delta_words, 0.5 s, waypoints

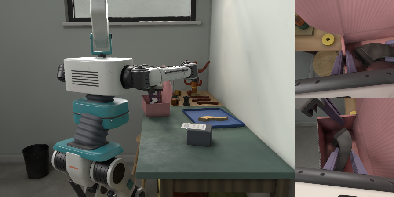R 47 405 1734, 10 82 57, 98 0 -18, 40. L 39 414 1878, 54 84 7, 13 0 -99, 9. Base. Camera 1270, 0 22 98, 100 1 0

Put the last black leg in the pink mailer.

R down 15 open 24 L down 1 tipaway 0 close 2 B500500500
